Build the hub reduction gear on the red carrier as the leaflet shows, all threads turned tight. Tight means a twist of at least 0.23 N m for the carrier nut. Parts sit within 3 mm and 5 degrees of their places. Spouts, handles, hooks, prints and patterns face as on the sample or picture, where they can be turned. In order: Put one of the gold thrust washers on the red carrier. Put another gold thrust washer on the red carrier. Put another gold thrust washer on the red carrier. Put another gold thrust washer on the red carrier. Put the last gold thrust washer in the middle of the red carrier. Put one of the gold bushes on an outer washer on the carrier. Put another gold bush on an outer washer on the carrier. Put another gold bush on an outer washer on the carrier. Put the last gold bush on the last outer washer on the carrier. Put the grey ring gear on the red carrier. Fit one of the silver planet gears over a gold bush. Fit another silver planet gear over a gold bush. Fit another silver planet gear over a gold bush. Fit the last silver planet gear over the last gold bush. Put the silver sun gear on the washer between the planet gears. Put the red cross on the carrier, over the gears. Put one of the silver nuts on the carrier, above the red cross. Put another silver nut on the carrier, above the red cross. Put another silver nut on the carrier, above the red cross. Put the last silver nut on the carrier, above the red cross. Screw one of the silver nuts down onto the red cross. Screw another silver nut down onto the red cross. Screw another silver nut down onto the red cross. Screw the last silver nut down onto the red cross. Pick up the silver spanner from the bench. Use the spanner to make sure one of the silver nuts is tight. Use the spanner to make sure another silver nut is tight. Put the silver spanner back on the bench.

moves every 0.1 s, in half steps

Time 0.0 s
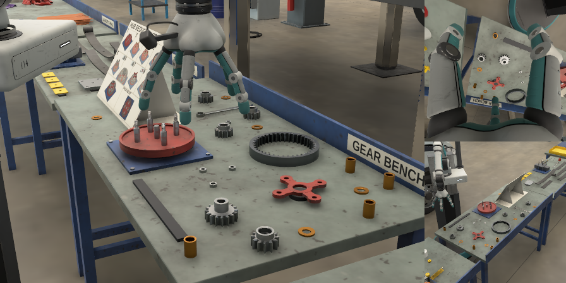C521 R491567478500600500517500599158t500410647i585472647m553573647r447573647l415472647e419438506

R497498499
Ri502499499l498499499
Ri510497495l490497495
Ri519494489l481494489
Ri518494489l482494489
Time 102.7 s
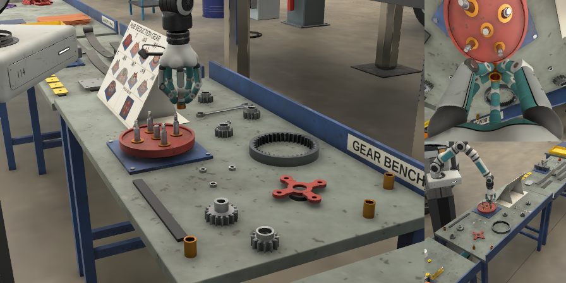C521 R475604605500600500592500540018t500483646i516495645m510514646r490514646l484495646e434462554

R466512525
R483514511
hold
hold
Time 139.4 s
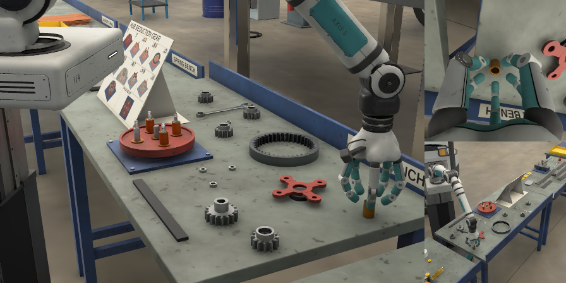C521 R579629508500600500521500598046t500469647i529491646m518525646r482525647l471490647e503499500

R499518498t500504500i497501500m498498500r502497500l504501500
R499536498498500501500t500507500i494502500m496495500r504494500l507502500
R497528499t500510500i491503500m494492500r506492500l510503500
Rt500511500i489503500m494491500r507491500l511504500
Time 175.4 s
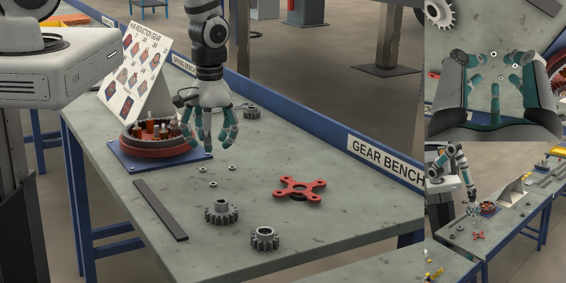C521 R497613544500600501512499599059t500463646i535489646m522530646r478530647l465489647e468454524

R536516400
R537514402
R537514402
R537516402
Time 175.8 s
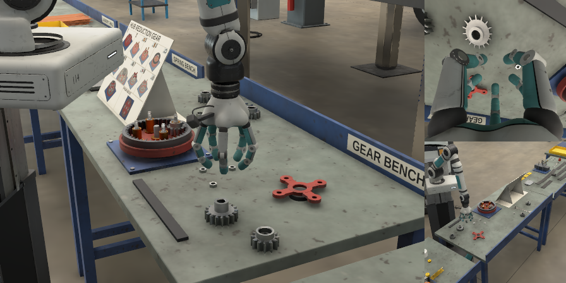C521 R505616523500600501512499599059t500463646i535489646m522530646r478530647l465489647e476457512

R537516402499498498500
R537514402
R537514402
R538516404
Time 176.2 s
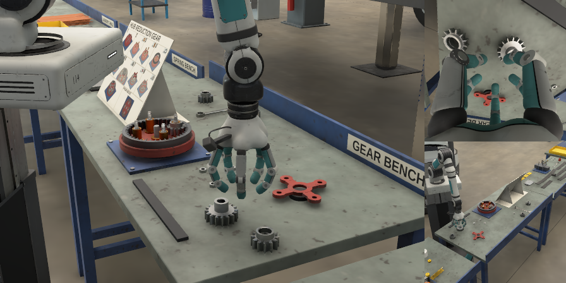C521 R514620502500600501511499599059t500463646i535489646m522530646r478530647l465489647e483460498

R535520406
R530524417
R525526434
R516524455
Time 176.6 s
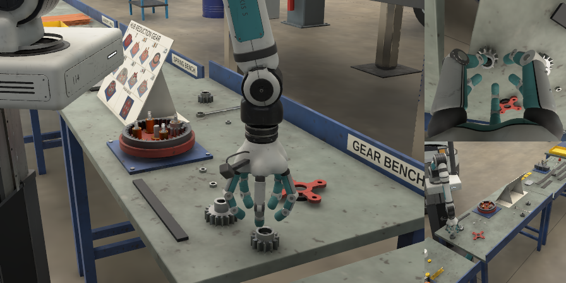C521 R521625484500600501511499599059t500463646i535489646m522530646r478530647l465489647e488466486

R507522476
R501514490
hold
R497500499
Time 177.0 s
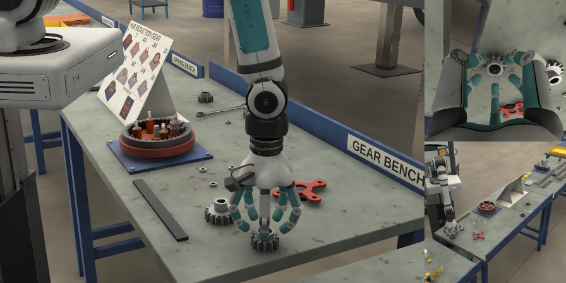C521 R522629481500600501511499599059t500463646i535489646m522530646r478530647l465489647e490469483

hold
hold
hold
R499510498498500501500t500501500i499500500m499499500r501499500l502500500
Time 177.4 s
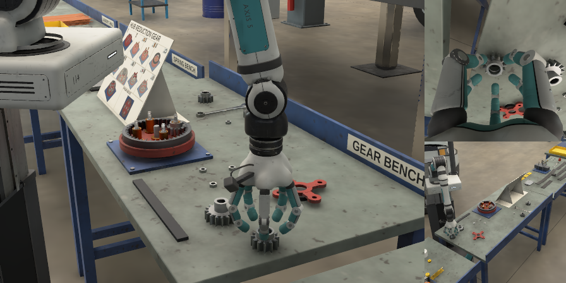C521 R522629481500600501511499599059t500463646i535489646m522530646r478530647l465489647e490469483

R500522496t500504500i496501500m497496500r503496500l505502500
R498518496t500508500i493502500m495493500r505493500l508503500
Rt500510500i490503500m494491500r506491500l510503500
Rt500511500i489504500m493491500r507490500l511503500
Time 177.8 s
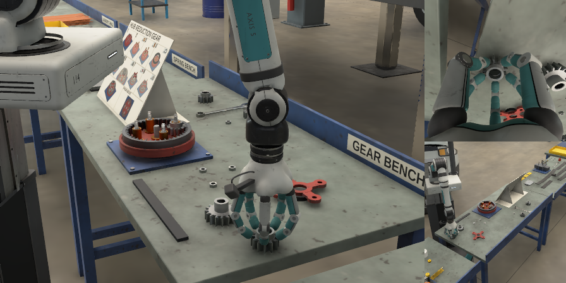C521 R522632480500600500511500599044t500470646i530490646m518525647r482525647l472491647e492472483

Rt500504500i491503500m497496500r503496500l505502500
Rt500504500i496501500m497496500r503496500l505502500
R499498498t500501500m499498499r502498499l502501499
Rt500505498i494502497m495494497r505493496l508503496
R499496498t500508496i489504494m492490494r508489493l513504493
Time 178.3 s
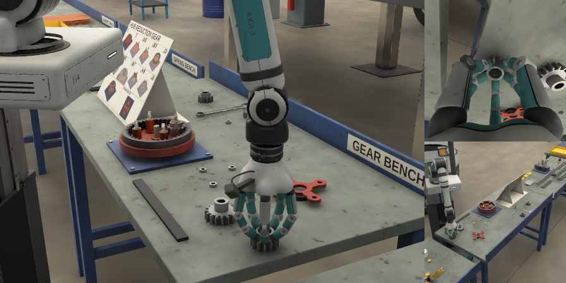C521 R522632480500600500511500599033t500476646i523492647m514520647r486520647l477492647e492472483

R497488499t500509496i488504493m492489493r508488493l513505493
R498476501i487504493m491489493r508488493l514505493
R498458508t500510495i486505493m491487492r509486492l515506492
R494444519t500508496i489504494m492489493r508488493l514506493
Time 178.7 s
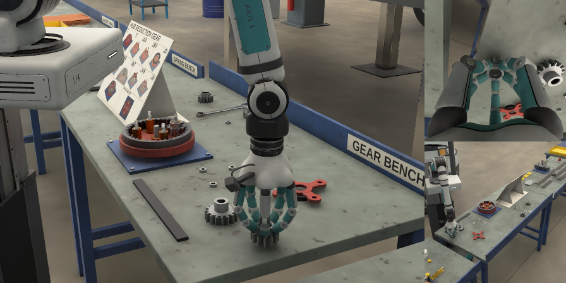C521 R522629481500600500511500599030t500477646i521493645m513518646r487519646l478492646e489468484

R494440535t500510495i487504493m491488492r509487492l515506492
R491446550t500511494i485505492m490486491r510485491l517507490
R492456568i484505491m489486491r511484490l518507490
R488468582
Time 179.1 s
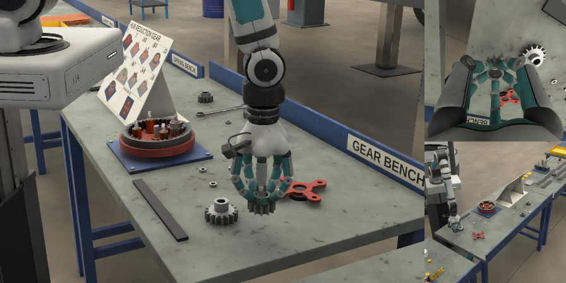C521 R521617492500600500511500599029t500478645i521493645m513518646r487519646l479492646e483460492

R488476594t500511494
R486480599
R485482602
R482482604
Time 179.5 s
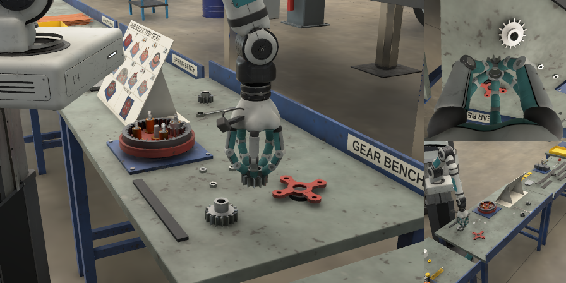C521 R519613514500600499511501599029t500478645i521493645m513518646r487519646l479492646e478457505

R477484604
R471484600
R464482597
R458480594
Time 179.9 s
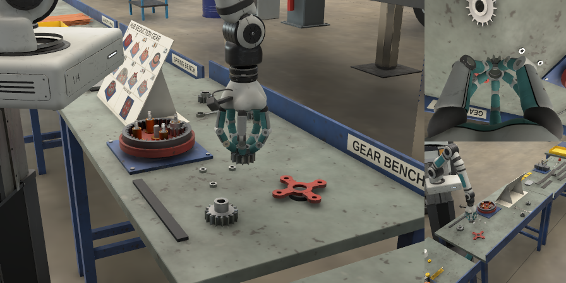C521 R513610536500600499511501599029t500478645i521493645m513518646r487519646l479492646e473455517

R452482590
R443482588
R436482583
R430482580
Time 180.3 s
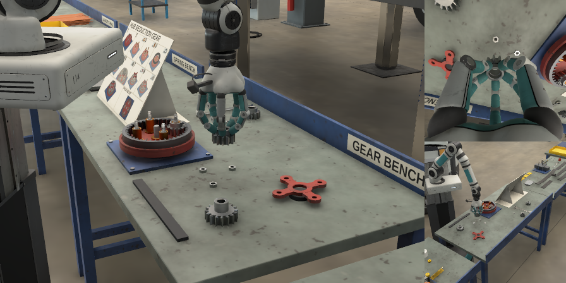C521 R502606556500600499511501599029t500478645i521493645m513518646r487519646l479492646e464453527

R424482574
R419482569
R418482566
R418482566
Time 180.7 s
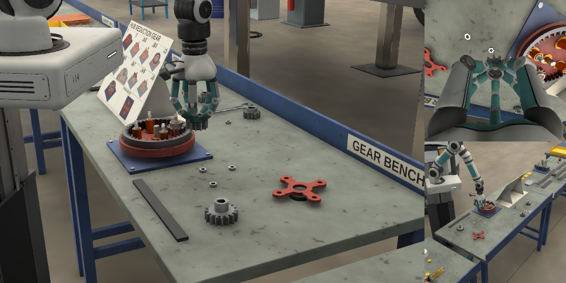C521 R486603572500600499511501599029t500478645i521493645m513518646r487519646l479492646e454451534

R418486563r510484490l517508490
R422490561
R433498553
R447506541
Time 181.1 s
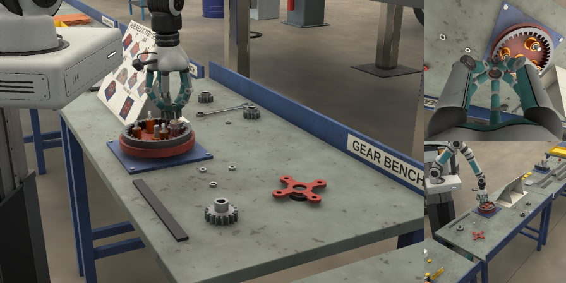C521 R469602585500600500511500599029t500478645i521493645m513518646r487519646l478493646e444451540

R467512523
R485512510
R496508502
hold
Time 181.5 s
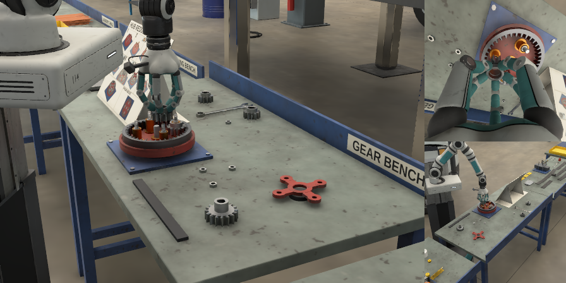C521 R465605589500600500511500599029t500478645i521493645m513518646r487519646l478493646e443453544

R499498498
hold
hold
R501502497500502500500
R502510499
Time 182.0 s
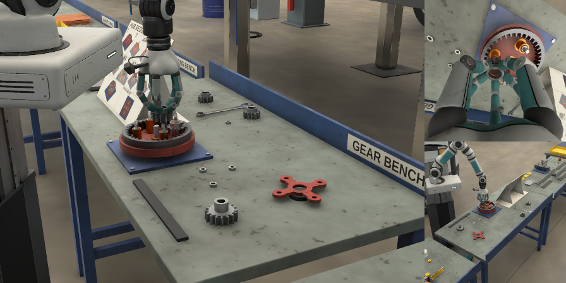C521 R465605589500600500511500599029t500478645i521493645m513518646r487519646l478493646e443453544

R502522499
R499530498
R499536498
R499536498
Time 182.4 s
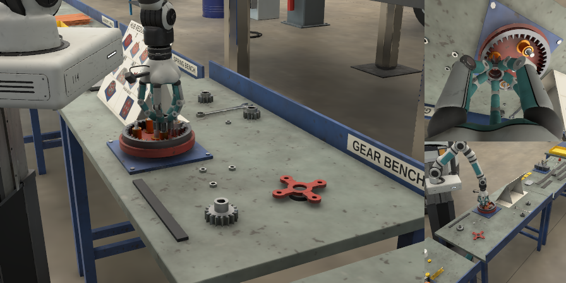C521 R465612589500600500512500599029t500478645i521493645m513518646r487519646l478493646e445458548

R499536498
R499532498
R499526498
R499518498
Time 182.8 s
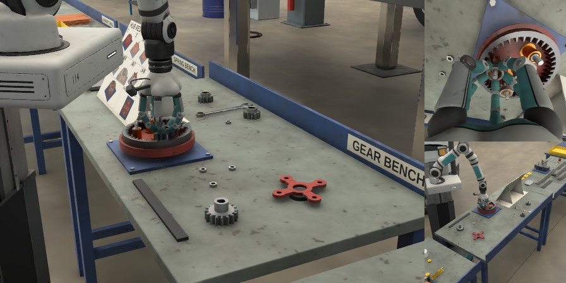C521 R465619589500600500512500599029t500478645i521493645m513518646r487519646l478493646e447463553

R498512496i485505492r509483490
R499506498
hold
hold
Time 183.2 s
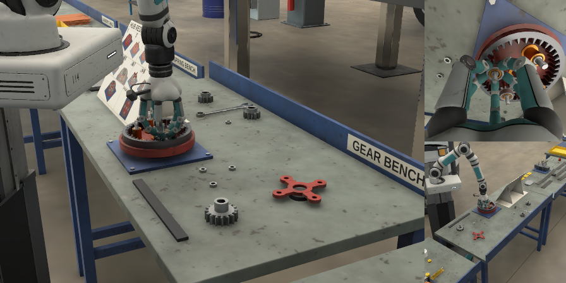C521 R465621589500600500512500599029t500478645i521493645m513518646r486518646l478493646e448465554

hold
R498498496t500506498i492503497m494493496r505492496l509504496
Rt500499500i499500500m500499500r500499500l501500500
R499498498i501500500m500501500r500501500l499500500
Rm500501500
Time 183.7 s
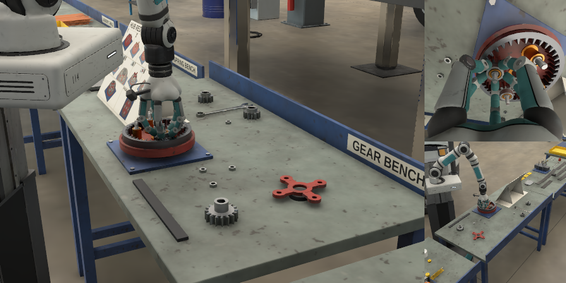C521 R465621589500600500512500599032t500476646i522493646m514519646r485519647l477492647e448465554

Rt500500499i501500499m500501499r500500499l499500499
Rt500499499m501501499r499500499
Rt500495500i505498500m503504500r496504500l495499500
Rt500490501i509497501m506508500r493509500l490497500
Rt500488501i511496501m507509501r493510500l489497500
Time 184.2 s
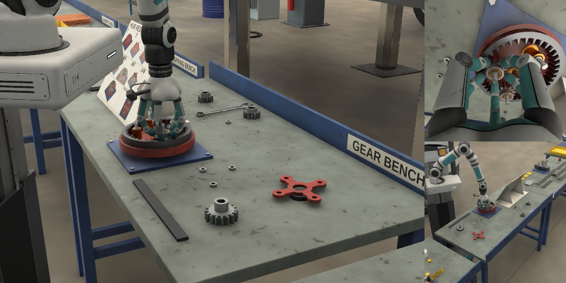C521 R465622589500600500512500599046t500469646i529491646m518525646r481525646l471490646e448465554

Rt500492501
Rr498504501
Ri503499500m501502500
R501492497
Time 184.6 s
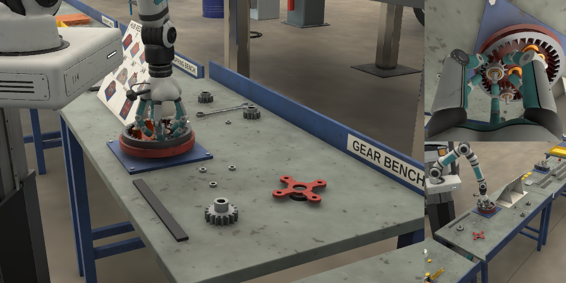C521 R465621589500600500512500599058t500463646i535488646m522530646r478531647l465488646e448465554

R501478497l499500501
R506458494
R514436492
R528432489
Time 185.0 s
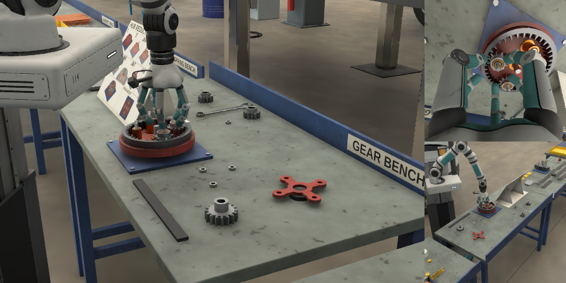C521 R467611588500600500512500599059t500463646i536488646m522530646r478531647l464488647e446459549

R544444485
R560462481
R574480477
R587498471
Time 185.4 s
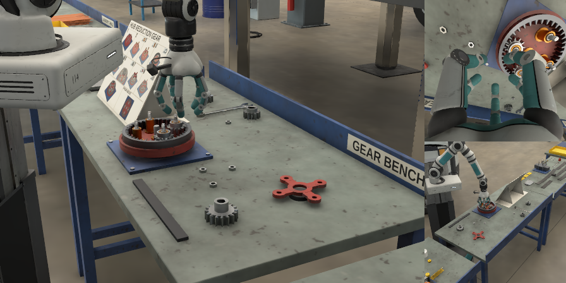C521 R479605585500600500512500599059t500463646i536488646m522530646r478531647l464488647e450454541

R596510468
R602514465
R604516466
R603516464
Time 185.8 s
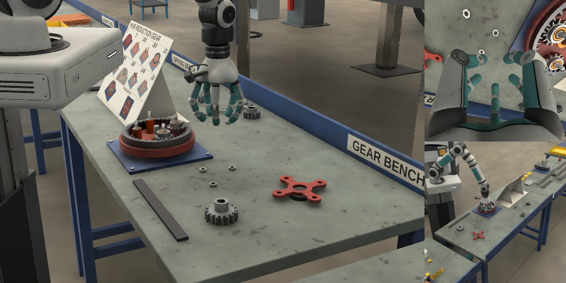C521 R504608577499600500512500599059t500463646i536488646m522530646r478531647l464488647e462459538

R602516465
R603516466
R603516466
R602514465
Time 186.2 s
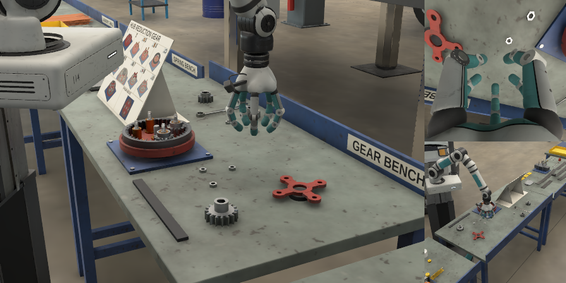C521 R526612569499600500512500599059t500463646i536488646m522530646r478531647l464488647e475467534

R603514466
R603516466
R602516465
R602516465
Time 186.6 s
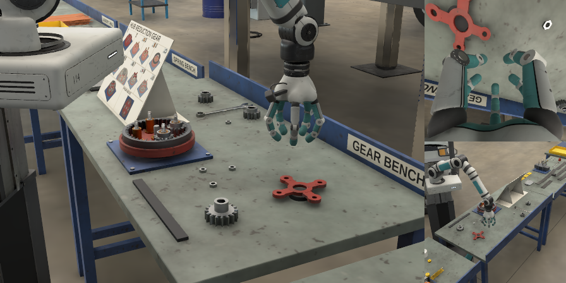C521 R546615563499600500511500599059t500463646i536488646m522530646r478531647l464488647e486478529

R603514466
R601514467
R600514466
R590514469
